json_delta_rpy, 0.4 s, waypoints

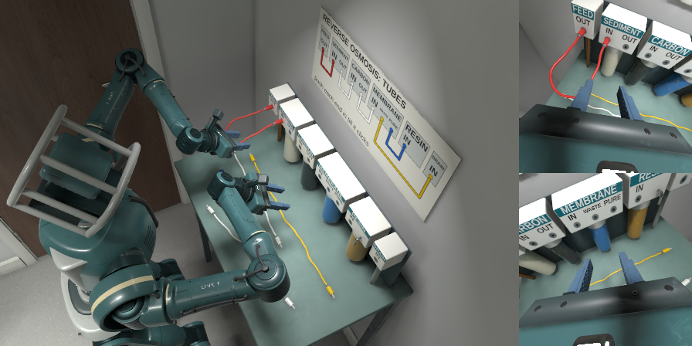R 516 -65 220, 80 -19 -57, -23 -97 0, 49. L 496 176 230, 81 14 -57, 17 -99 0, 45. Base. Camera 146 -666 1339, 26 52 -82, 90 -44 0

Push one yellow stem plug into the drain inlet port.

{"right": {"position": {"x": 17.7, "y": -87.5, "z": -66.6}, "rotation": {"roll": 0.1, "pitch": 0.0, "yaw": -25.8}, "grip": 0.47}, "left": {"position": {"x": -28.7, "y": -10.5, "z": -50.4}, "rotation": {"roll": 0.3, "pitch": -0.5, "yaw": 17.7}}, "base": {"forward": 0.1, "left": 0.1, "turn_left": 0.0}}
